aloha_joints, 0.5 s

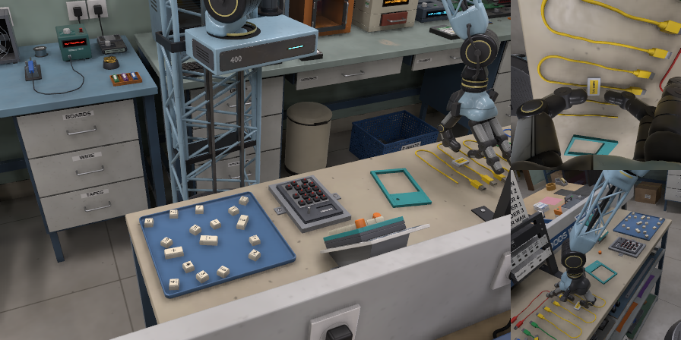R joints -36 46 -5 101 0 27 32, 670 354 33, 13 0 -99, 99 -1 13, 27, tips 0 -26 158, 30 122 159, 0 24 160, -30 122 159. Torso joints 563. Camera 1317 -691 686, -71 44 -55, 52 86 1
[-0.622, 0.801, -0.095, 1.767, 0.007, 0.469, 0.560, 0.18, 0.000, -0.026, 0.158, 0.030, 0.122, 0.159, 0.000, 0.024, 0.160, -0.030, 0.122, 0.159, 0.563]

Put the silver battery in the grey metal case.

[-0.621, 0.837, -0.094, 1.759, 0.009, 0.440, 0.561, 0.18, 0.000, -0.026, 0.157, 0.030, 0.125, 0.156, 0.000, 0.024, 0.160, -0.030, 0.125, 0.156, 0.564]
